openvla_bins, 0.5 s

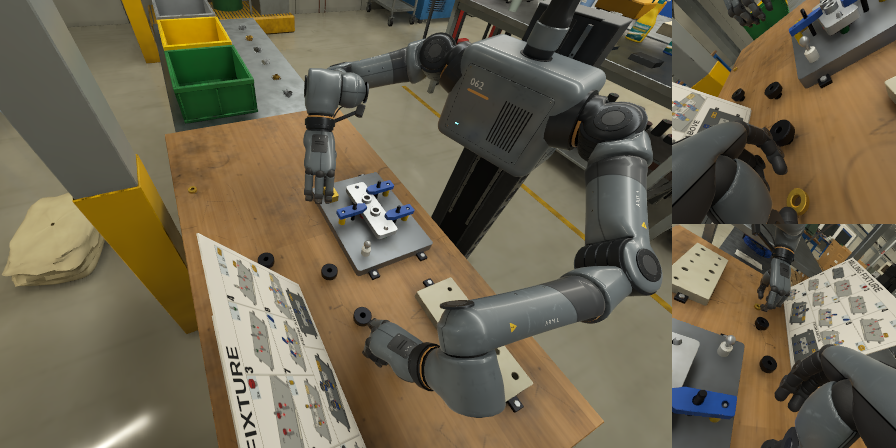R -28 -82 714, -7 64 76, -1 76 -65, 40, tips 17 19 123, 26 75 125, 6 75 124, -15 75 121. L 98 255 586, -8 64 76, 70 58 -42, 19, tips 18 -22 107, 26 -71 109, 6 -44 75, -13 -40 67. Base. Camera 626, 7 -64 -76

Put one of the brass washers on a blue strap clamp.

128 128 128 128 128 128 106 128 128 128 128 128 128 128 128 128 128 128 128 127 140 140 128 128 128 27 128 124 128 128 136 128 128 128 128 128 128 128 128 128 128
